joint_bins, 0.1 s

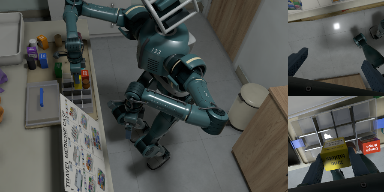R joints 103 38 -93 106 -80 92 -87, 433 -135 958, 1 0 -100, -43 -90 0, 47. L joints 124 62 -106 116 111 -97 7, 381 268 1022, 0 0 -100, -72 -69 0, 110. Torso joints 325. Base. Camera 783 780 2008, -42 -48 -77, -82 57 9

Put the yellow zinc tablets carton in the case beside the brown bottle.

128 124 129 131 129 127 134 103 128 128 128 128 128 128 128 255 128 128 128 128
